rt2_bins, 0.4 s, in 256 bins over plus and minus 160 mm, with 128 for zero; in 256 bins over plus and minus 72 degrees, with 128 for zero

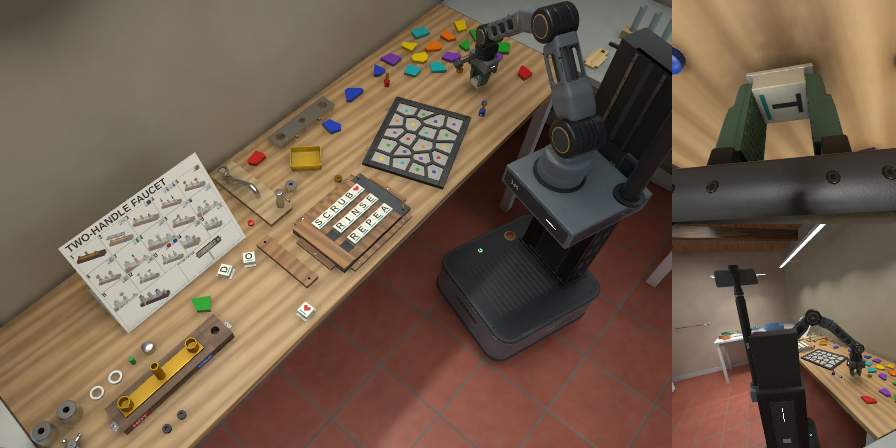R -1 -486 42, 0 0 -100, 5 -100 0, 33. Base. Camera 1183 682 1419, -26 -51 -82, -88 47 -1

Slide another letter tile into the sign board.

0 165 184 165 128 128 108 195 128 128 128
